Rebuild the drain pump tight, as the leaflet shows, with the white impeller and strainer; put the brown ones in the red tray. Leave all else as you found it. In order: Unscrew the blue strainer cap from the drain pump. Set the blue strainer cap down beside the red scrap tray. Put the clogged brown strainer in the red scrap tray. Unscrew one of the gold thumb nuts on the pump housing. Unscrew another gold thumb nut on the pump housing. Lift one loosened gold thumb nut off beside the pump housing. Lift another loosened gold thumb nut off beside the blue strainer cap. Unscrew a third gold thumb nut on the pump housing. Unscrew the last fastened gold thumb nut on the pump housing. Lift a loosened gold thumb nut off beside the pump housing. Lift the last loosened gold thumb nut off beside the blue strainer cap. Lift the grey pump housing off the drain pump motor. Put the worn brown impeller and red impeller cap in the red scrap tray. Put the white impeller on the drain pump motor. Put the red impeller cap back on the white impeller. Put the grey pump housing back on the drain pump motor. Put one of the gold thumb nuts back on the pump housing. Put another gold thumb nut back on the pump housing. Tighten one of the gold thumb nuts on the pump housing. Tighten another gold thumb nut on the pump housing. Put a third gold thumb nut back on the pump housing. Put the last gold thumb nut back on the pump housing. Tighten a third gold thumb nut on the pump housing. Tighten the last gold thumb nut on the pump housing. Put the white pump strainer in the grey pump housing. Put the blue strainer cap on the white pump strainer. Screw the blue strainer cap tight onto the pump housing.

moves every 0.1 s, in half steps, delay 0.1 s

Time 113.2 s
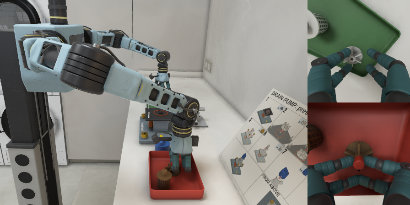C520 R526617408500600501498499600011t519487609i519514609m481504606r481496606e467528371 L519607581500600500447500585028t518523631i519478631m481478631r481522631e448531600

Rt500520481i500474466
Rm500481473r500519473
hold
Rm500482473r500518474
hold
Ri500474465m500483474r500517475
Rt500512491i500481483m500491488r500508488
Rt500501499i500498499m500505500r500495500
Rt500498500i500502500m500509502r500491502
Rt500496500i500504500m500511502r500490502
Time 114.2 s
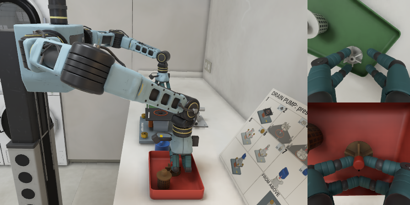C520 R526617408500600501498499600011t519486609i519514609m481507603r481493603e467528371 L519607581500600500447500585028t518523631i519478631m481478631r481522631e448531600

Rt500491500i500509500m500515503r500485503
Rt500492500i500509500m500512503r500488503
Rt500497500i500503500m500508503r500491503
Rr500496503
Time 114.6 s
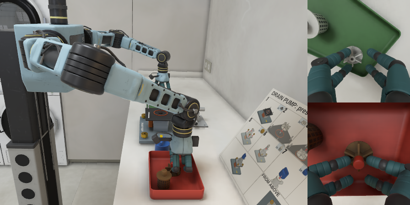C520 R526617408500600501498499600026t519479609i519521609m481520606r481481606e467529371 L519607581500600500447500585028t518523631i519478631m481478631r481522631e448531600

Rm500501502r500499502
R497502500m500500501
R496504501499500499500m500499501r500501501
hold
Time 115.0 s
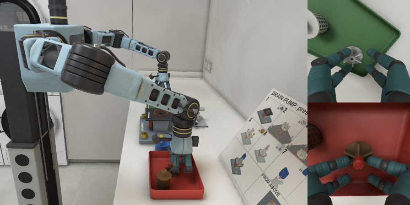C520 R526617408500600501498499600025t519479609i519521609m481523609r481477609e467529371 L519607581500600500447500585028t518523631i519478631m481478631r481522631e448531600

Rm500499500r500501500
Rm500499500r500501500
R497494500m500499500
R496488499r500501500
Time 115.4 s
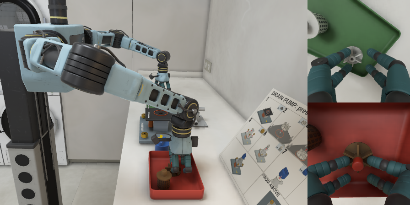C520 R525617408500600500498500600025t519479609i519521609m481522609r481478609e467529371 L519607581500600500447500585028t518523631i519478631m481478631r481522631e448531600

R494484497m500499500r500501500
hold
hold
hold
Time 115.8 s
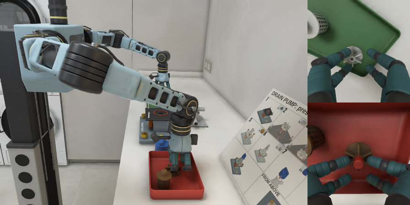C520 R525615408500600500498500600025t519479609i519521609m481521609r481479609e466528370 L519607581500600500447500585028t518523631i519478631m481478631r481522631e448531600

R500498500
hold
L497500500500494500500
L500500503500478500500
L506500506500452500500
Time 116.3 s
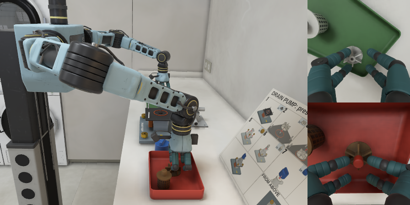C520 R525615408500600500498500600025t519479609i519521609m481521609r481479609e466528370 L519607581500600500446500584028t518523631i519478631m481478631r481522631e448531600

L510498510500420500500
L513498512501398499500
L513500510501386499500
L511500508501392499500e515498493
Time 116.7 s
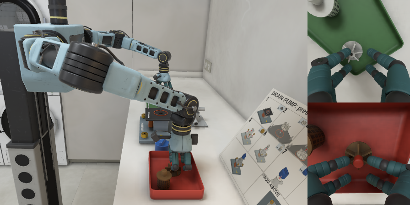C520 R525615408500600500498500600025t519479609i519521609m481521609r481479609e466528370 L521607582500600500417500555028t518523631i519478631m481478631r481522631e449531600

L507500504499414499500
L503500503499442499500
L500500500
hold
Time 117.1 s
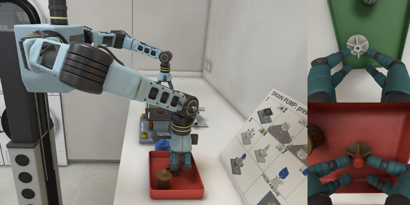C520 R525615408500600500498500600025t519479609i519521609m481521609r481479609e466528370 L523607583500600500400500503028t518523631i519478631m481478631r481522631e450531599

L499498499501498499500
hold
hold
L497498500500500500500
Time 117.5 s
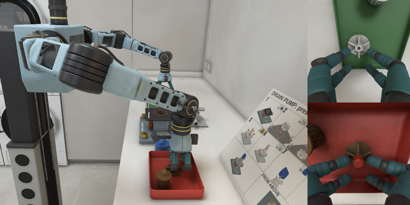C520 R525615408500600500498500600025t519479609i519521609m481521609r481479609e466528370 L523607583500600500400500498028t518523631i519478631m481478631r481522631e450531599

hold
L497500500
L497504500
L497508500499498501500
L497510500
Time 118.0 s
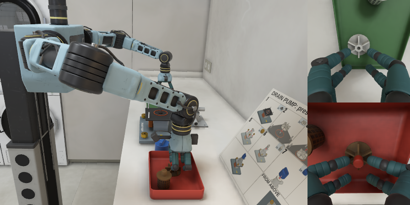C520 R525615408500600500498500600025t519479609i519521609m481521609r481479609e466528370 L523608584500600500400500498028t518523631i519478631m481478631r481522631e450531599

L497512500
L497512500
L497512500
L499512499
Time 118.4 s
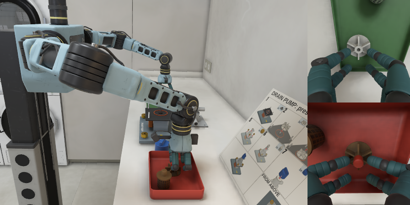C520 R525615408500600500498500600025t519479609i519521609m481521609r481479609e466528370 L523610584500600499400500497028t518523631i519478631m481478631r481522631e451532598

L499512499
L499512499
hold
hold
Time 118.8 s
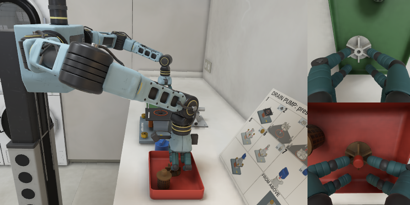C520 R525615408500600500498500600025t519479609i519521609m481521609r481479609e466528370 L523612584499600500400499497028t518523631i519478631m481478631r481522631e451533598

hold
R499498499t500502500i500498500m500498500r500502500 L497498500501498499500t500498500i500503500m500502500r500498500
R501498499t500505500i500495500m500495500r500505500 Lt500495500i500505500m500504500r500495500
Li500505500m500505500
Rt500505500i500495500m500495500r500505500 L497498497t500495500i500505500m500504500r500495500
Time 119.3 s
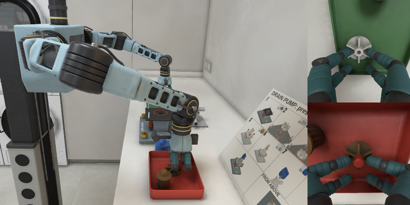C520 R525615408500600500498500600019t519482609i519518609m481518609r481482609e466528370 L523613584500600500400500497023t518520631i519481631m481480631r481520631e451533598

Rt500505500i500495500m500495500r500505500 Lt500495500i500505500m500504500r500495500
Rt500505500i500495500m500495500r500505500 Lt500495500i500506500m500504500r500495500
Rt500499500i500501500m500495500r500505500 Lt500501500i500501500m500504500r500495500
Ri500501499m500495500r500505500 Li500500499m500504500r500495500
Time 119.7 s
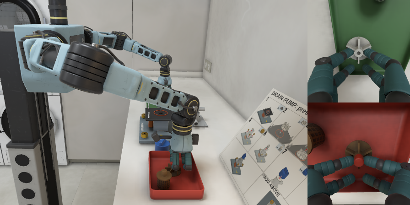C520 R526615408500600500498500600012t519486609i519515610m481513609r481487609e466528370 L523613583500600500400500496017t518516632i519483632m481484631r481515631e451533598

Rm500495500r500505500 Lt500501499m500504500
Rm500495500r500505500 Lt500494498i500508497m500504498r500496498
Rm500495500r500505500 Lt500488496i500517494m500512494r500488494
Rt500502499i500497499m500498499r500502499 Lt500483493i500525489m500519490r500481489
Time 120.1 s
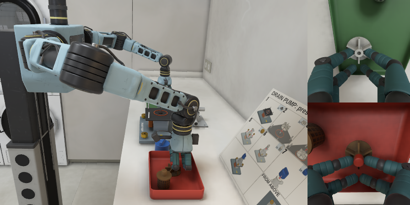C520 R526615408500600500498500600015t519485609i519516609m481508609r481492609e466528370 L523613584500600500400500496018t518517631i519483631m481489631r481510631e451533598

Rt500505497i500492496m500495495r500505495 Lt500483493i500525488m500518490r500482490
Rt500508495i500488492m500491491r500509491 Lt500485494m500515492r500485492
Rt500508495i500488492m500490491r500510491
Rm500491493r500509493
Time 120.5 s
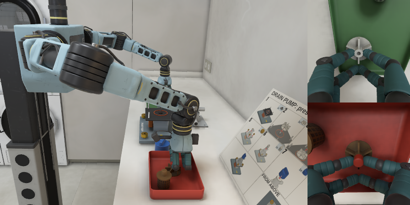C520 R526615408500600500498500600010t519486608i519513608m481506608r481494608e466528370 L523613583500600500400500496011t518514630i519486631m481494628r481505628e451533598

hold
hold
R496488504 L497486492
R495476511 L495470482
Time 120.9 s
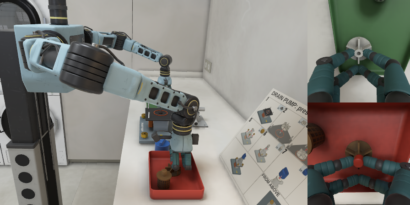C520 R525615408500600500498500600009t519487608i519513608m481505607r481495607e466528370 L523613583500600500400500496011t518514630i519486631m481494628r481505628e451533598

R491456527 L492448459
R485438544 L490430435
R480422564e509464511 L490424410
R476416580 L487426390e525478488
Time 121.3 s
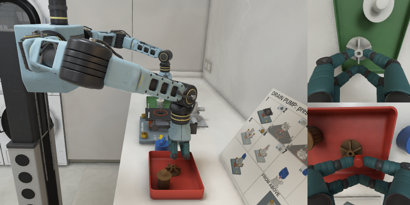C520 R524607414501600500498500600009t519487608i519513608m481505607r481495607e466526370 L522603575500600500400500496011t518514630i519486631m481494628r481505628e450531599

R476416582 L486434376e536480477
R477424575 L485448366e548482468
R483440558 L482462360e554484461
R485458541 L482468357e559484454
